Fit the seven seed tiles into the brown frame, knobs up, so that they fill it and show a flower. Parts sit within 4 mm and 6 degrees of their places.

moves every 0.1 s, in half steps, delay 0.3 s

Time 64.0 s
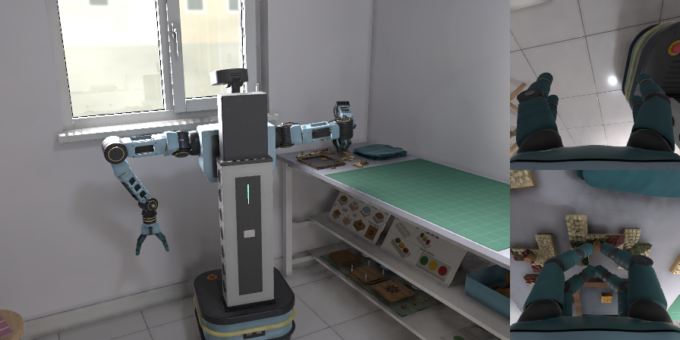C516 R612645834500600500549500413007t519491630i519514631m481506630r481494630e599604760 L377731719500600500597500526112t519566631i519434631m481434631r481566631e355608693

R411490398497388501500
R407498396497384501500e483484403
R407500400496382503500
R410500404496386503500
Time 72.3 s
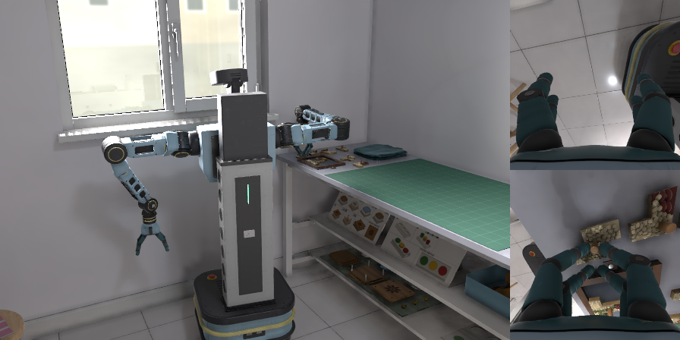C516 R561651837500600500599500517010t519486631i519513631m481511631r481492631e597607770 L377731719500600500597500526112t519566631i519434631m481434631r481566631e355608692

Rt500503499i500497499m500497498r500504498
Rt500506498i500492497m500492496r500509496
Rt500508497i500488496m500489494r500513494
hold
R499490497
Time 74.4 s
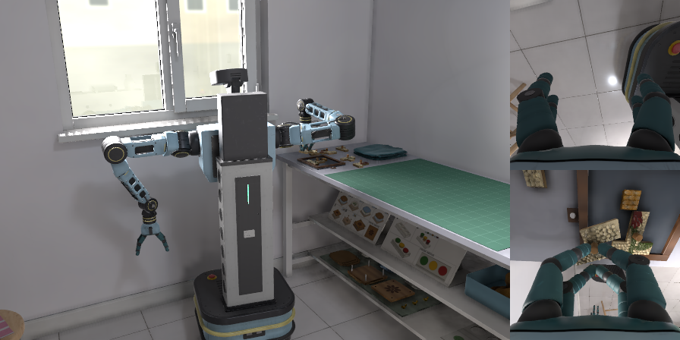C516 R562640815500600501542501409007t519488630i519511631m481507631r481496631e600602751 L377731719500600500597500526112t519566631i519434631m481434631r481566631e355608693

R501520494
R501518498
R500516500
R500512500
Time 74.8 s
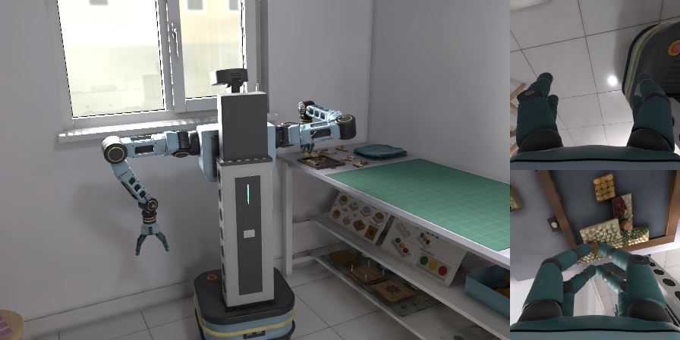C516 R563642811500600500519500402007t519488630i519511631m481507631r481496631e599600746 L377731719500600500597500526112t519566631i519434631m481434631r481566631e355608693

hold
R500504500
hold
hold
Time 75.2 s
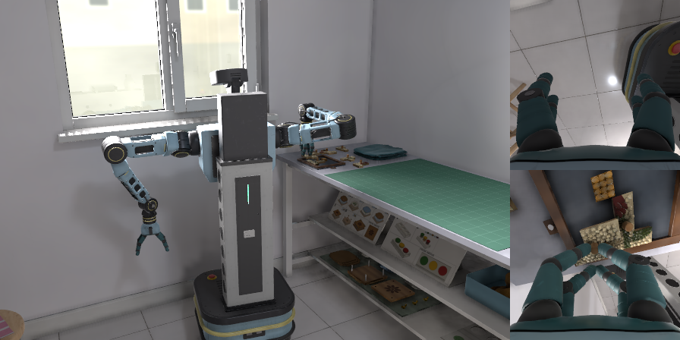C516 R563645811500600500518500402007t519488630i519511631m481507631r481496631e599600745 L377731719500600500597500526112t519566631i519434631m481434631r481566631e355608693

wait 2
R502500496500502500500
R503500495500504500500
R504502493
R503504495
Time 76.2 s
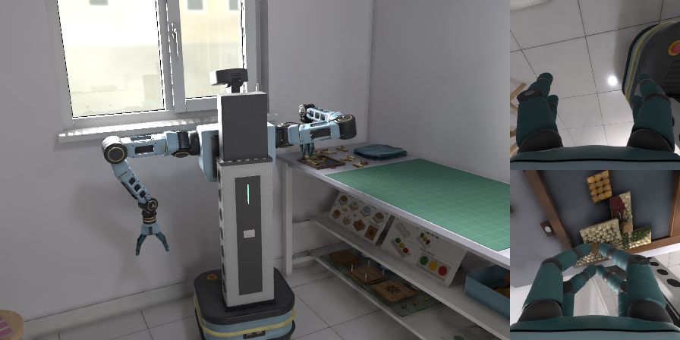C516 R564646811500600500516500401007t519488630i519511631m481507631r481496631e599599743 L377731719500600500597500526112t519566631i519434631m481434631r481566631e355608693

R499514497
R498516499499502502500
R500500500499500502500
R499498502499500502500i500494498
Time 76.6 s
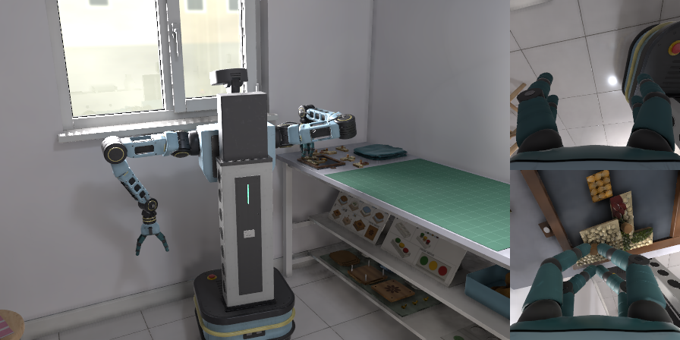C516 R564647811501600500516500401006t519487631i519510630m481507631r481496631e599599743 L377731719500600500597500526112t519566631i519434631m481434631r481566631e355608693

hold
hold
hold
hold
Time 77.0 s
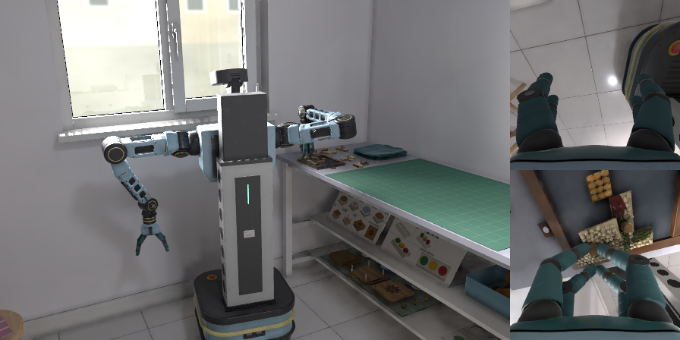C516 R563647811501600500516500401006t519486631i519509629m481507631r481496631e599599744 L377731719500600500597500526112t519566631i519434631m481434631r481566631e355608693

R498496499
R498494499
R498492499
R500490500500502500500
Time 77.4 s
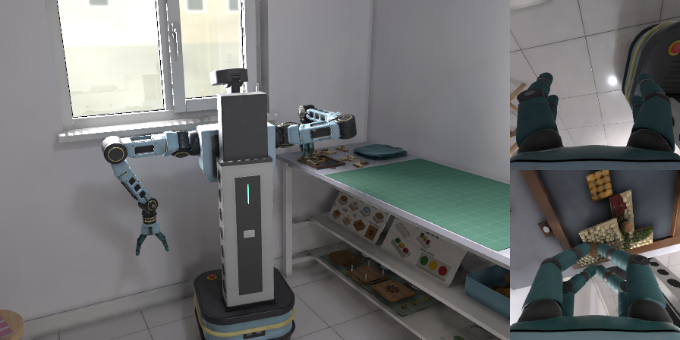C516 R563647811500600500516500401006t519487631i519510629m481507631r481496631e599599744 L377731719500600500597500526112t519566631i519434631m481434631r481566631e355608693

R501490503500510500500
R501492507500518500500
R499496506500516500500
R500500504
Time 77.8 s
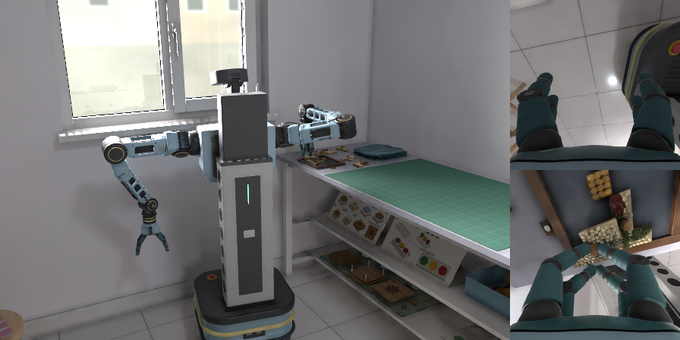C516 R563646811500600500516500401006t519487631i519510630m481507631r481496631e599599744 L377731719500600500597500526112t519566631i519434631m481434631r481566631e355608693

R500502500
R500502500502502501500i500493497
Rm500489495r500512494
Rt500500502i500501503m500497500r500501500
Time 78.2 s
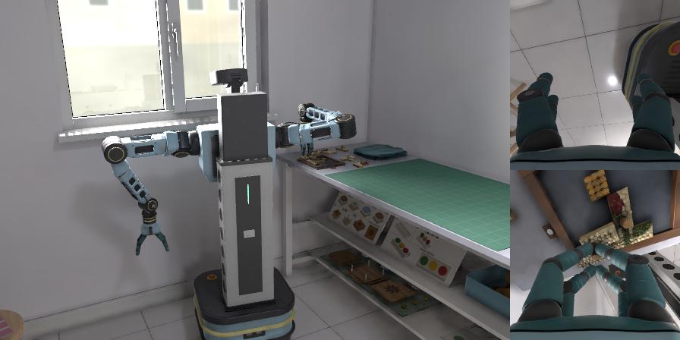C516 R563645812500600500508500400000t519492629i519506628m481507631r481496631e599599745 L377731719500600500597500526112t519566631i519434631m481434631r481566631e355608693

R501500498499500502500r500501500
Rt500501501i500500502r500501500
Rt500504501i500497501
Rt500502499i500497499m500495498r500505498
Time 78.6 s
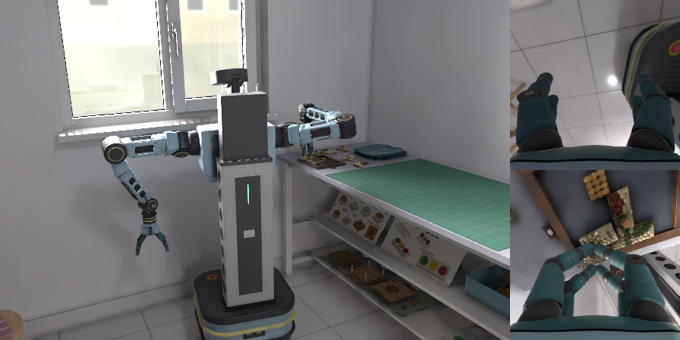C516 R563645812500600501507501400000t519492630i519506630m481508631r481495631e599599745 L377731719500600500597500526112t519566631i519434631m481434631r481566631e355608693

R500496500i500497498r500506497
R500488500t500496499i500503499m500501499r500499499
R501480498500496500500t500488500i500512500m500511499r500488499
R503474495500484500500t500485501i500517501m500516500r500483500
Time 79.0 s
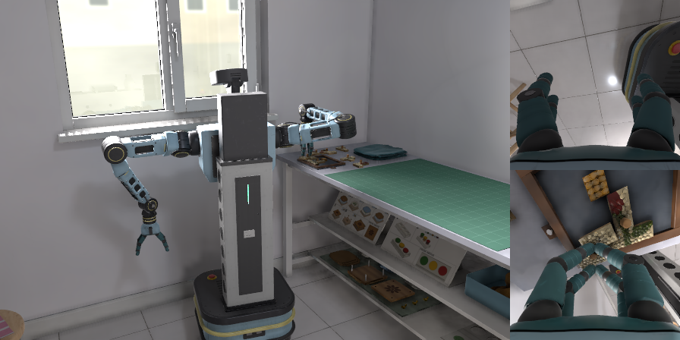C516 R563645811499600500507500400000t519493631i519506631m481507632r481494632e599599744 L377731719500600500597500526112t519566631i519434631m481434631r481566631e355608693

R506476489500466500500m500514500r500485500
R510484480500442500500t500494500
R514492473500420500500
R521496468500400500500e496512460
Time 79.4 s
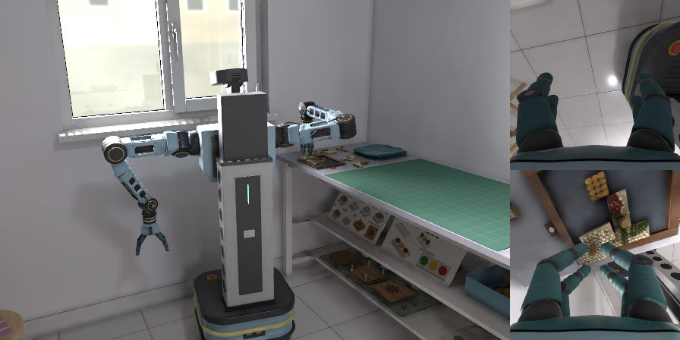C516 R563642811499600500512500401022t519480631i519518631m481518631r481483631e599599745 L377731719500600500597500526112t519566631i519434631m481434631r481566631e355608693

R526498464500386500500e493516456
R530500464500378500500e493518453
R534500466500374500500e489510452
R534500468500372500500e486500452
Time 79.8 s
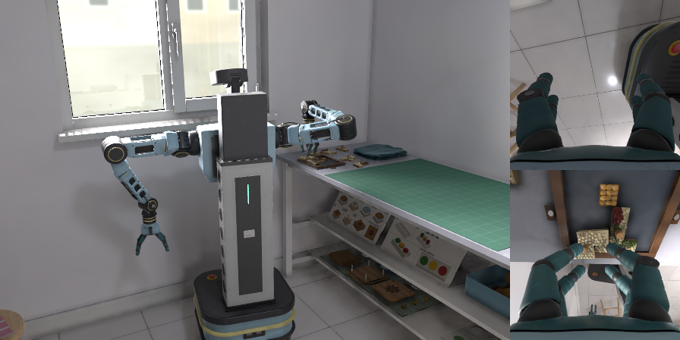C516 R566641807499600500553500415030t519476631i519523632m481523631r481477631e598600740 L377731719500600500597500526112t519566631i519434631m481434631r481566631e355608693

R537500472501372498500
R538500475501370498500
R536500478501376498500
R531502484500388500500
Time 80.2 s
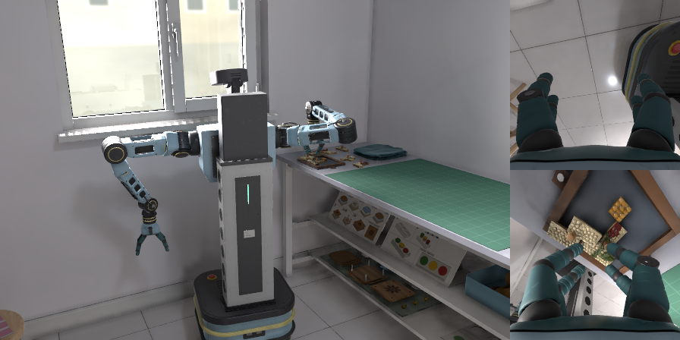C516 R571641802499600500595501468031t519476631i519523632m481524631r481477631e597602733 L377731719500600500597500526112t519566631i519434631m481434631r481566631e355608692

R526506489500408500500
R519514494498432499500
R513518496498454499500
R507520499
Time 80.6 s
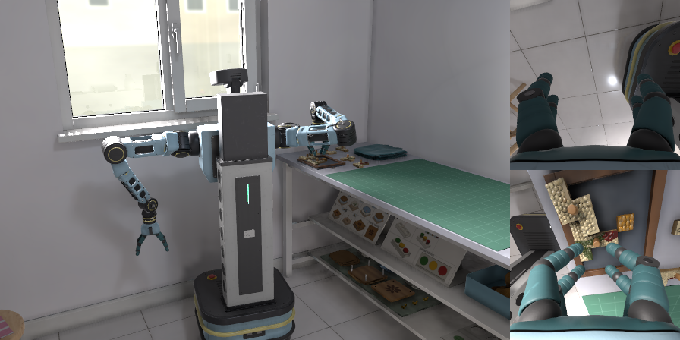C516 R576641798500600500594500533031t519476631i519523632m481524631r481477631e595603727 L377731719500600500597500526112t519566631i519434631m481434631r481566631e355608692

R503516499500488500500
R500512500
hold
R500504500
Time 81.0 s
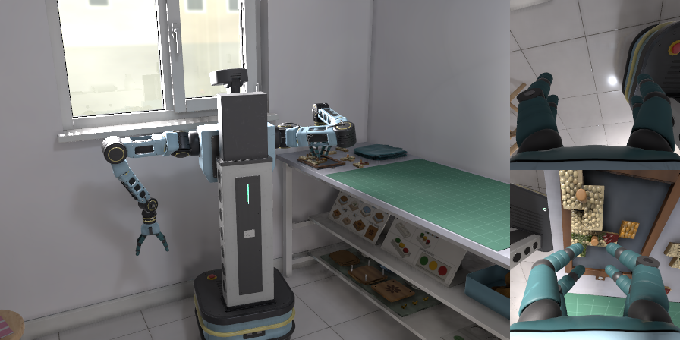C516 R579644798500600500583500556031t519476631i519523632m481524631r481477631e595604725 L377731719500600500597500526112t519566631i519434631m481434631r481566631e355608692

hold
hold
hold
hold
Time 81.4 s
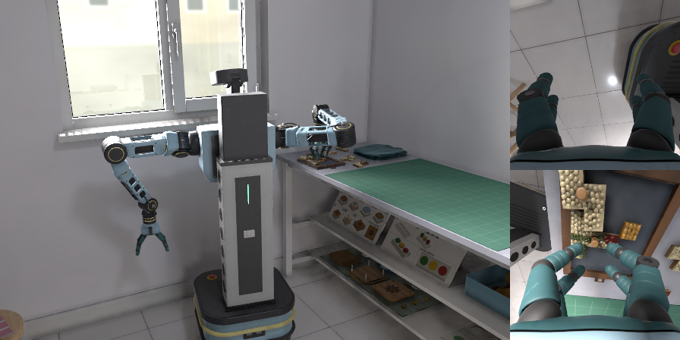C516 R579645798500600500582500557031t519476631i519523632m481524631r481477631e594604725 L377731719500600500597500526112t519566631i519434631m481434631r481566631e355608692

R500508500t500505500i500494500m500495500r500505500e501508498
R498518499
R498522499t500505500i500494500m500495500r500506500
R500522500t500505500i500494500m500495500r500506500
R500516500t500505500i500494500m500495500r500505500
Rt500505500i500494500m500495500r500505500
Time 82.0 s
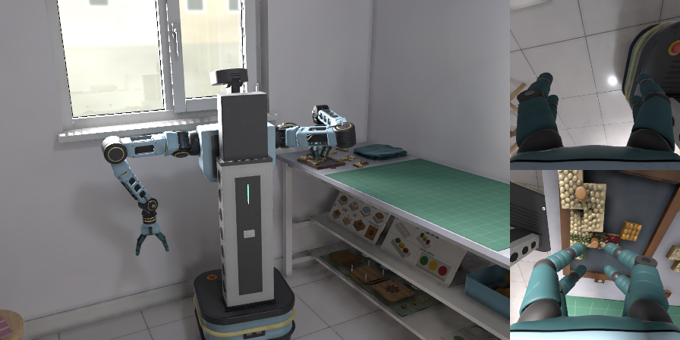C516 R579646798500600500582500557023t519480631i519520632m481521631r481480631e594605725 L377731719500600500597500526112t519566631i519434631m481434631r481566631e355608693

Rt500505500i500494500m500495500r500505500
Rt500505500i500498499m500495500r500505500
Rt500501500i500499499m500495500r500505500
Rm500495500r500506500
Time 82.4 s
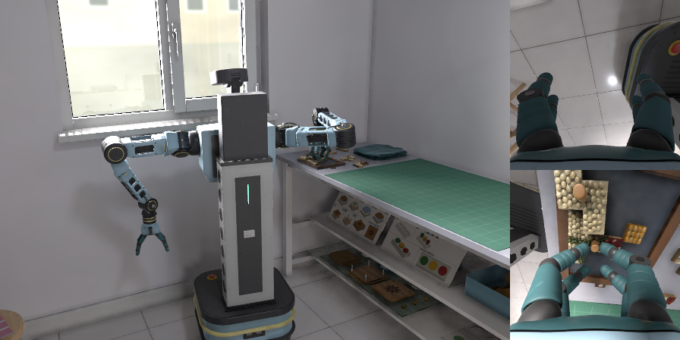C516 R579649798500600500582500557011t519486631i519513632m481515631r481486631e594605724 L377731719500600500597500526112t519566631i519434631m481434631r481566631e355608693

Rt500499499m500495500r500506500
Rm500495500
Rt500504499i500495498m500497498r500503498
Rt500508498i500490496m500492496r500508495
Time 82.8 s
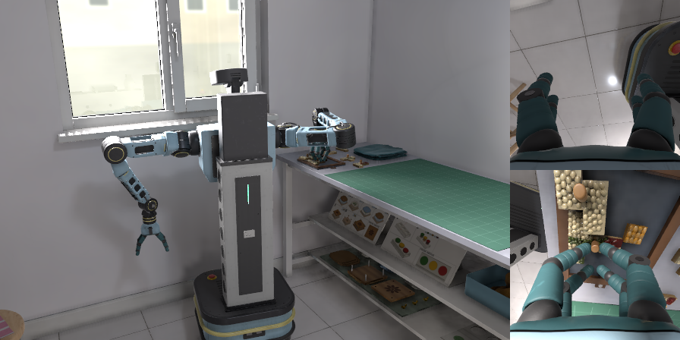C516 R579649798500600500582500557010t519488632i519513632m481509631r481492631e594605724 L377731719500600500597500526112t519566631i519434631m481434631r481566631e355608693

Rt500509497i500487495m500490494r500511494
hold
hold
Ri500487495
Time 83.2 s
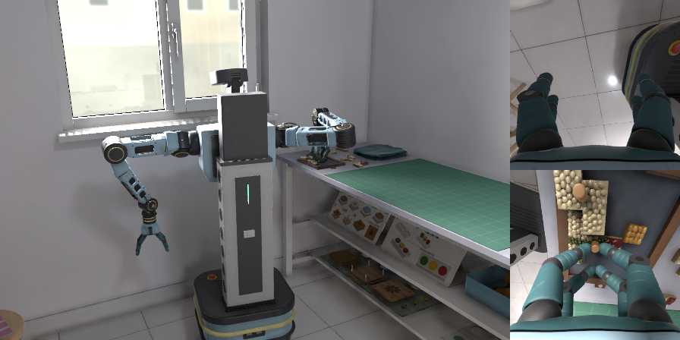C516 R579649798500600500582500557007t519489631i519513631m481507631r481495631e594605724 L377731719500600500597500526112t519566631i519434631m481434631r481566631e355608693

R501500498
R502500496
R503500495
R503500495
hold
R502500496500502500500
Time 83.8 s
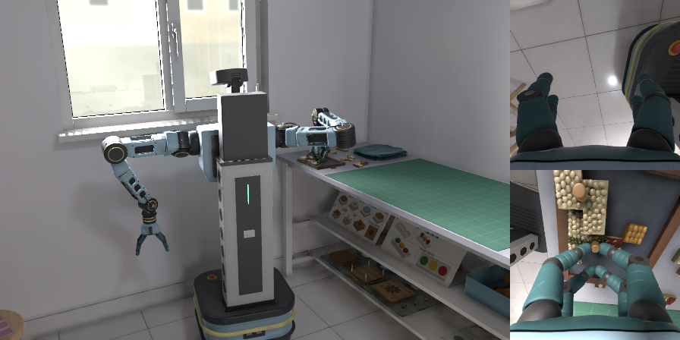C516 R579649798500600500582500557007t519489631i519512631m481506630r481495630e594605724 L377731719500600500597500526112t519566631i519434631m481434631r481566631e355608693

hold
hold
hold
hold
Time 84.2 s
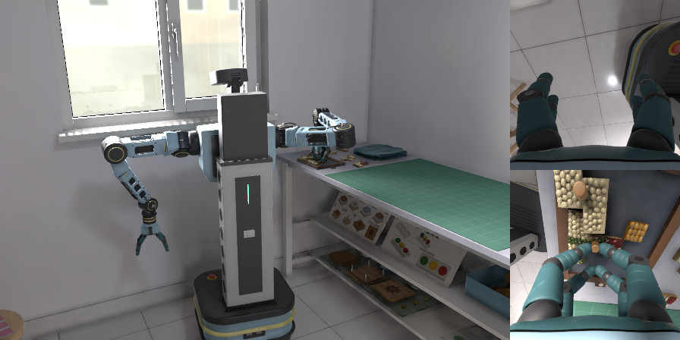C516 R579649797500600500582500557007t519489631i519512631m481506630r481495630e594605723 L377731719500600500597500526112t519566631i519434631m481434631r481566631e355608693

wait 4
R501496498t500504499i500494498m500495498r500505498
R500494500t500499500i500499500m500501500r500501500
R500486500t500498500i500502500m500502500r500498500
R500480500t500496500i500504500m500504500r500496500
R500470500t500490500i500510499m500511500r500486500
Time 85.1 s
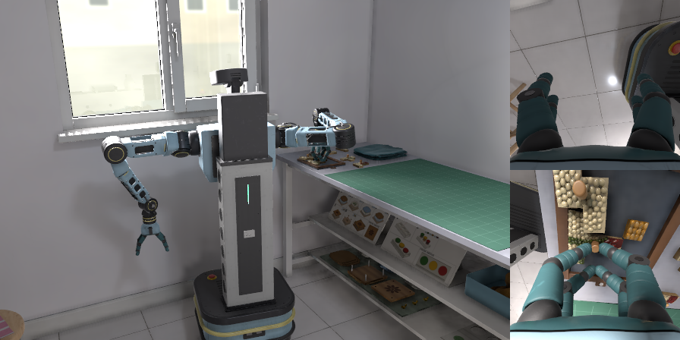C516 R579649796500600500583500556007t519489631i519512631m481507630r481495631e594605723 L377731719500600500597500526112t519566631i519434631m481434631r481566631e355608693

R497462501500498500500t500490500i500510499m500514500r500484500
R491456509498496499500
R484458519496492498500i500503500m500507500e514482539
R472470533495486497500e515462553
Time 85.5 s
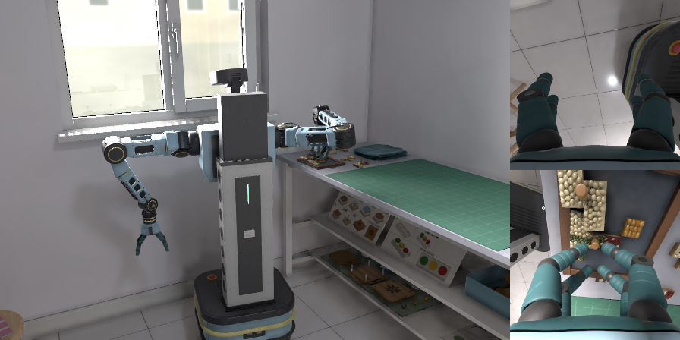C516 R579645796500600500583500556021t519481631i519519631m481514631r481487631e594605723 L377731719500600500597500526112t519566631i519434631m481434631r481566631e355608693

R461486545494482499500e516456565
R454500550494478499500r500499500e516464574
R454510550496478500500
R463514542496482500500
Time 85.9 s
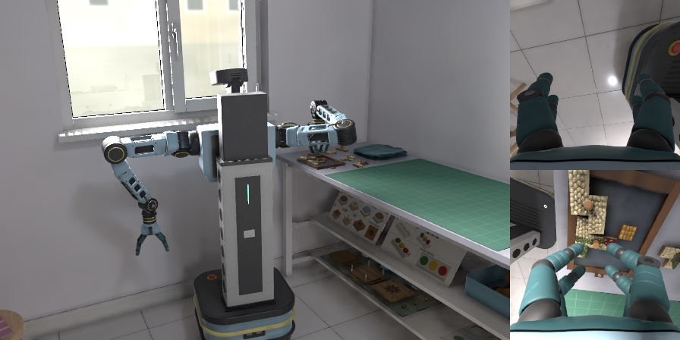C516 R576639800501600498580500560031t519477631i519524631m481523631r481477631e595602728 L377731719500600500597500526112t519566631i519434631m481434631r481566631e355608693

R474514529496488500500
R485510517495494497500
R493506510
hold
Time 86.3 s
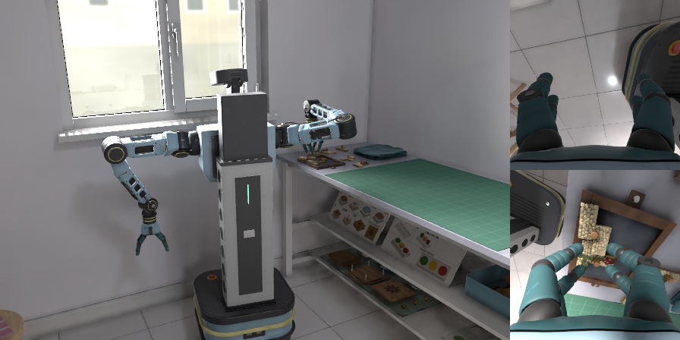C516 R570641807502600495573502569031t519477631i519524631m481523631r481477631e598598740 L377731719500600500597500526112t519566631i519434631m481434631r481566631e355608692

hold
hold
hold
hold
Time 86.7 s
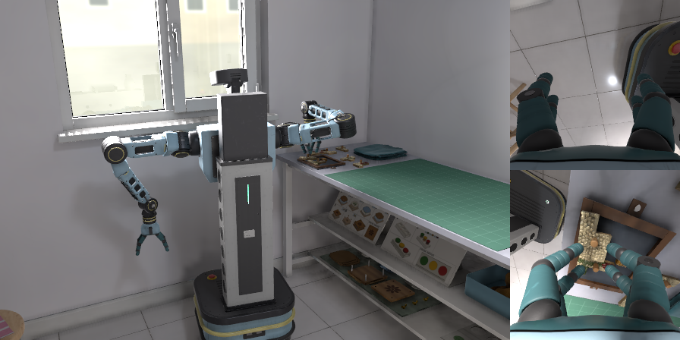C516 R568642809503600493571502570031t519477631i519524631m481523631r481477631e599598744 L377731719500600500597500526112t519566631i519434631m481434631r481566631e355608692

R499510497498500499500t500505500i500495500m500496500r500504500
R497518496497500496500
R497522496t500505500i500495500r500504500
R499520497t500505500i500495500m500496500r500504500
R501516498t500505500i500495500m500496500r500504500
Rt500505500i500495500r500504500
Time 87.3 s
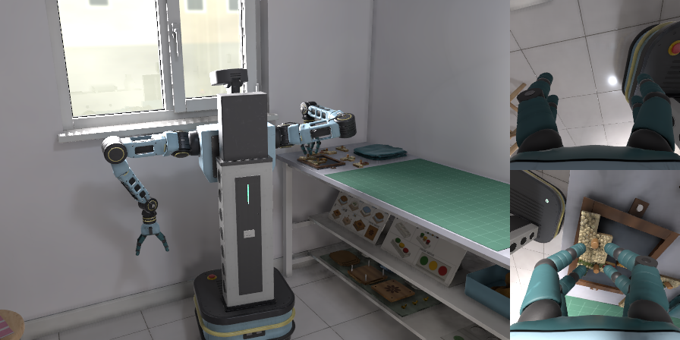C516 R568643808504600492571502570023t519481631i519520631m481520631r481480631e599598745 L377731719500600500597500526112t519566631i519434631m481434631r481566631e355608692

Rt500505500i500495500m500496500r500504500
R500502500t500505500i500495500m500496500r500504500
Rt500501500i500498500r500504500
Ri500500499m500496501r500504501
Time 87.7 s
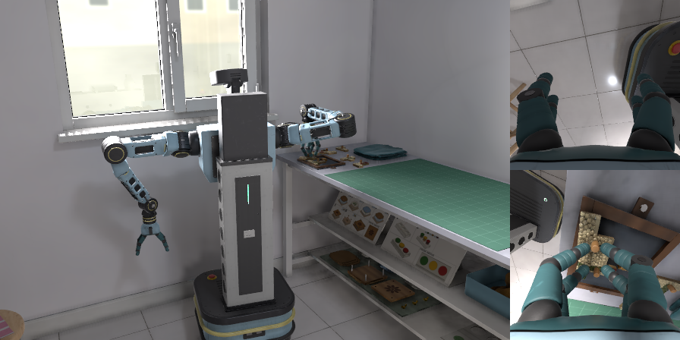C516 R568646808505600492571502570011t519487631i519514631m481517631r481484631e599598745 L377731719500600500597500526112t519566631i519434631m481434631r481566631e355608692

Ri500500499m500496500r500504500
Rm500496500r500505500
Rm500495500r500506500
hold
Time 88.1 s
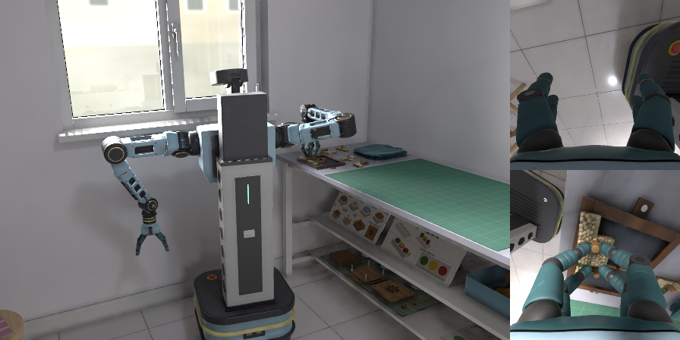C516 R568646808505600492571502570010t519488631i519514631m481512631r481488631e599598745 L377731719500600500597500526112t519566631i519434631m481434631r481566631e355608692

Rm500495500r500504500
Rt500503499i500497499m500498499r500503499
Rt500506497i500492497m500493496r500507496
Rt500508497i500488496m500490495r500511494
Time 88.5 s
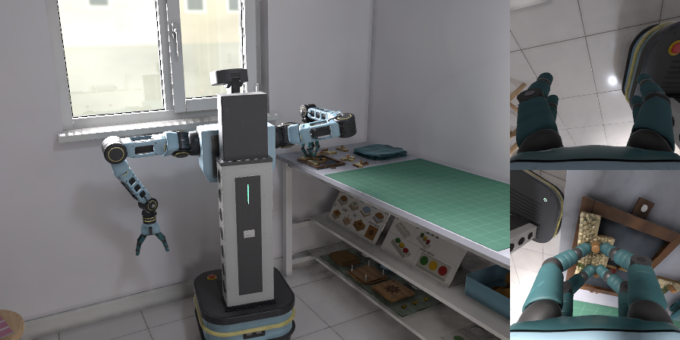C516 R568646808505600492571502570010t519488631i519514631m481508631r481494632e599598745 L377731719500600500597500526112t519566631i519434631m481434631r481566631e355608692

Rm500490495
R500496500i500489496
R501492498504500502500
R501490498507502504500
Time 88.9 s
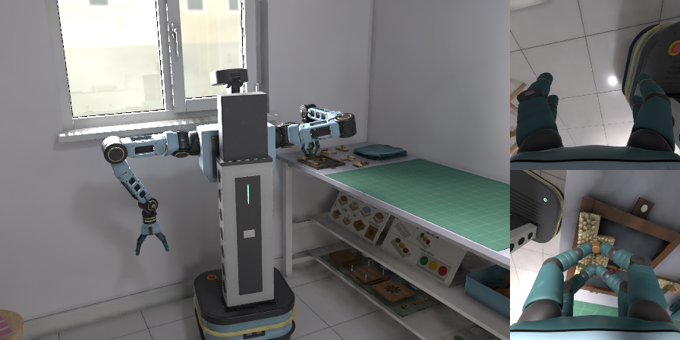C516 R568646808505600492571502570007t519490630i519513631m481507631r481495631e599598745 L377731719500600500597500526112t519566631i519434631m481434631r481566631e355608692

R504488497511504506500
R507492495512510506500
R512496495512514508500
R514500494508518506500
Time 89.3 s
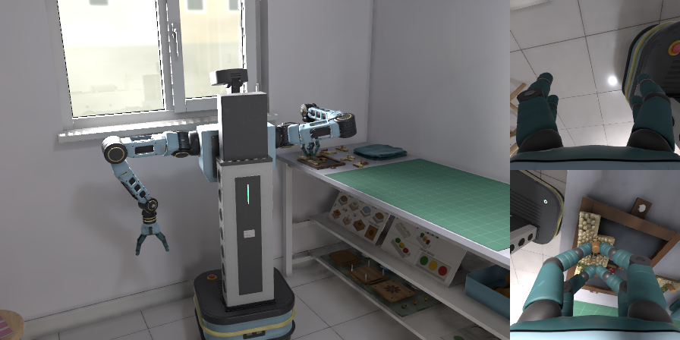C516 R568645808504600494572501570007t519490631i519513631m481507630r481495631e598598743 L377731719500600500597500526112t519566631i519434631m481434631r481566631e355608692

R513504496505516503500
R509504496502512501500
R505506498500508500500
hold
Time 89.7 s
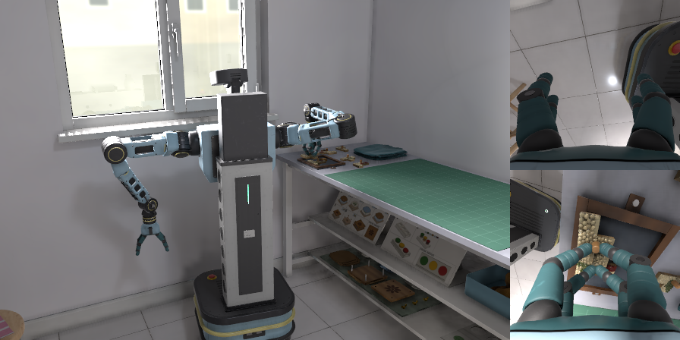C516 R570644808500600499577500564007t519490631i519513631m481507630r481495631e597598738 L377731719500600500597500526112t519566631i519434631m481434631r481566631e355608692

hold
hold
hold
hold
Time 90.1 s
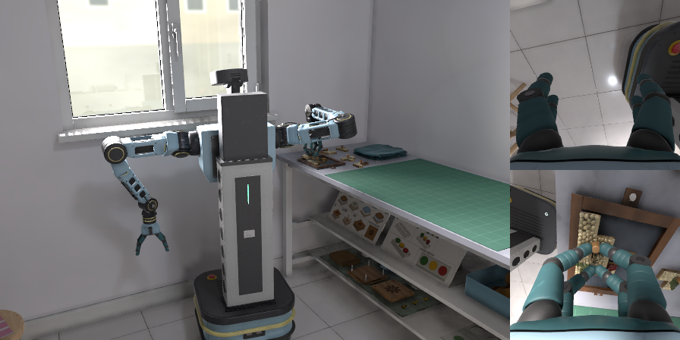C516 R571645807500600500580500561007t519490631i519513631m481507630r481495631e597597736 L377731719500600500597500526112t519566631i519434631m481434631r481566631e355608692

R500502500500502500500
R498504499500504500500
R498508499500506500500
R498510499
R500512500
R500512500
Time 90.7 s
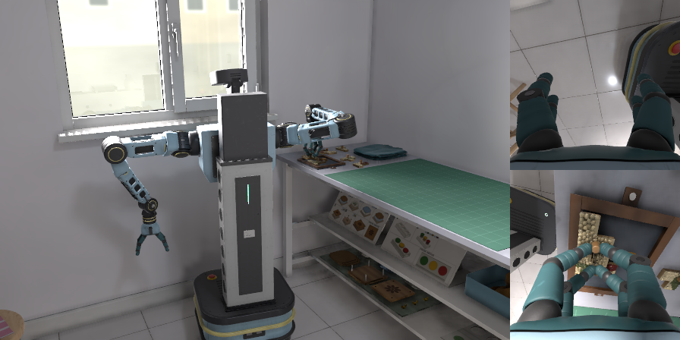C516 R571646807500600500580500560007t519490631i519513631m481507630r481495631e597597736 L377731719500600500597500526112t519566631i519434631m481434631r481566631e355608692

R500512500
R497512501
R496510500
R498508499
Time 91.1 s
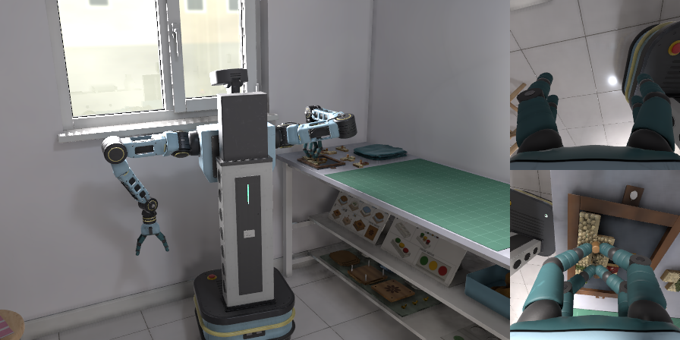C516 R571648807500600500581500558007t519490631i519513631m481507630r481495631e597597736 L377731719500600500597500526112t519566631i519434631m481434631r481566631e355608692

R498506499
hold
hold
hold
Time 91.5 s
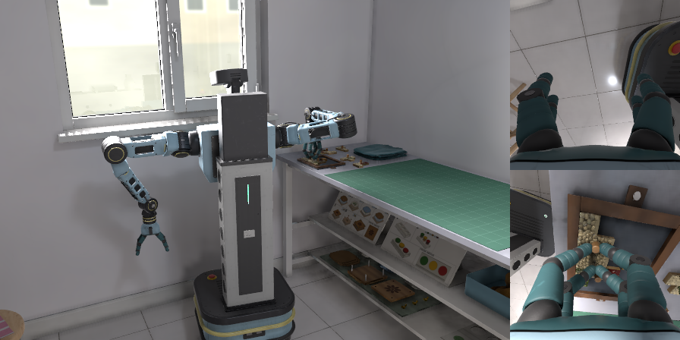C516 R570649807500600500581500558007t519490631i519513631m481507630r481495631e597597736 L377731719500600500597500526112t519566631i519434631m481434631r481566631e355608692

R500498500t500503499i500494498m500495498r500505498
R500496500t500499500i500499500m500499500r500499500
R500488500t500498500i500502500m500502500r500498500
R500480500t500496500i500504500m500504500r500496500
R500470500t500490500i500511500m500513500r500487500
R502462501t500489500i500511500m500514500r500484500
R504462513500508500500i500506500
